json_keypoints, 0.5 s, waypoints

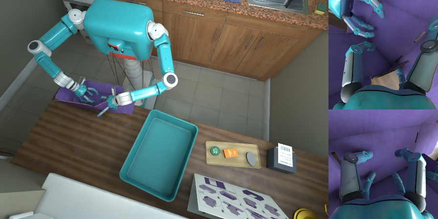R 487 -94 27, -2 49 -87, 73 61 32, 66, tips 0 -38 123, 41 0 123, 0 41 123, -36 0 122. L 519 28 59, 0 -77 -64, -98 12 -15, 126, tips 0 95 108, 32 0 123, 0 -100 105, -56 0 124. Base. Camera 889 499 991, -41 -9 -91, -23 97 1
{"right": {"points": [489.1, -152.3, 132.3, 455.6, -120.1, 13.5, 518.2, -67.6, 41.4], "thumb": [0.0, -38.4, 122.6], "index": [41.1, 0.0, 122.9], "middle": [0.0, 41.3, 123.1], "ring": [-36.5, 0.0, 122.4]}, "left": {"points": [519.4, 119.9, 135.8, 447.6, 36.5, 48.4, 591.0, 18.7, 69.7], "thumb": [0.0, 95.2, 107.9], "index": [31.6, 0.0, 123.2], "middle": [0.0, -99.8, 104.9], "ring": [-56.4, 0.0, 123.9]}, "base": [0.0, 0.0, 0.000]}

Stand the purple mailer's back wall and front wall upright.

{"right": {"points": [488.1, -154.5, 117.2, 444.9, -129.4, -4.8, 524.6, -63.1, 29.5], "thumb": [0.0, -60.9, 122.8], "index": [41.5, 0.0, 122.9], "middle": [0.0, 41.9, 123.1], "ring": [-67.3, 0.0, 121.7]}, "left": {"points": [520.4, 118.6, 135.3, 448.2, 35.1, 48.4, 591.6, 16.9, 69.5], "thumb": [0.0, 98.3, 105.9], "index": [31.3, 0.0, 123.2], "middle": [0.0, -98.0, 106.7], "ring": [-45.7, 0.0, 124.7]}, "base": [0.1, 0.0, 0.000]}
